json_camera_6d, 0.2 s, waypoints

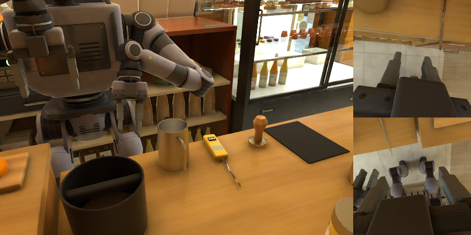R -279 -68 577, 3 89 46, -94 18 -30, 94. L -133 23 734, 1 100 -4, -96 0 -28, 40. Camera 1221, -3 -89 -46
{"right": {"position": [-0.279, -0.068, 0.577], "rotation": [0.348, 0.419, -0.839, -0.937, 0.179, -0.299], "gripper": 0.094}, "left": {"position": [-0.133, 0.023, 0.734], "rotation": [0.284, -0.037, -0.958, -0.959, -0.001, -0.284], "gripper": 0.040}}

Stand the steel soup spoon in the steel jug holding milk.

{"right": {"position": [-0.279, -0.068, 0.577], "rotation": [0.348, 0.419, -0.839, -0.937, 0.180, -0.299], "gripper": 0.094}, "left": {"position": [-0.173, 0.044, 0.713], "rotation": [0.267, -0.164, -0.950, -0.957, 0.069, -0.281], "gripper": 0.034}}
